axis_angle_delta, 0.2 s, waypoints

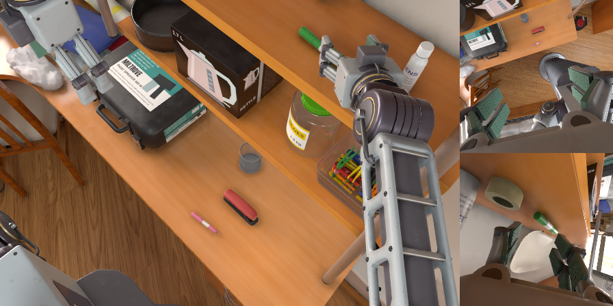R 708 18 1567, 63 65 -43, -72 69 -1, 65. L 334 258 1625, 0 0 -100, 0 -100 0, 112. Camera 224 -195 2095, 33 35 -87, 72 -70 -1

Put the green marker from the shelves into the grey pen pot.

right position: 0.0 0.0 0.0; gripper: 5.8
left position: 0.0 0.0 0.0; rotation: 0.47 -0.88 -0.05 0.1
